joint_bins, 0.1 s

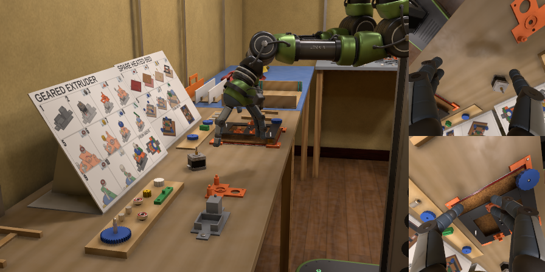R joints -29 -9 99 -33 -69 -120, 422 -93 72, -2 0 -100, -91 42 2, 48, tips 0 -33 145, 12 32 147, -12 32 147. L joints 13 -21 113 -23 -58 -142, 369 328 97, 1 0 -100, 71 71 0, 122, tips 0 70 146, 12 -69 147, -12 -69 147. Torso joints 788. Base. Camera 146 1482 444, 26 -93 -28, -97 -26 -2

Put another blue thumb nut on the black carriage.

136 139 114 137 138 111 97 128 128 128 128 128 128 128 128 128 128 128 128 128 128 128 246 128 128 128 128 128 128 128 128 128 128 128 128 128
